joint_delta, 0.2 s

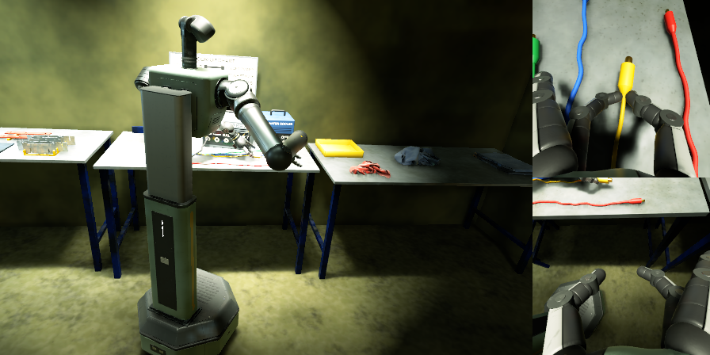R joints -51 45 38 132 -51 -8 139, 376 -345 1003, 60 41 -68, 57 -82 1, 43, tips 0 -31 144, 23 101 131, 0 30 146, -23 100 131. L joints 41 7 -32 51 -52 -24 105, 680 -32 883, 31 -62 -72, -90 -43 -1, 3, tips 0 15 143, 23 -92 138, 0 -6 143, -23 -94 136. Torso joints 865. Base. Camera -1228 -899 1669, 85 34 -41, 40 -92 7

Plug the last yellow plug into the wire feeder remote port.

R500500500500500500500501t500500500i500502498m500500500r500503497 L501506512540473475533497t500492498i500504503m500509496r500506504 B500500500
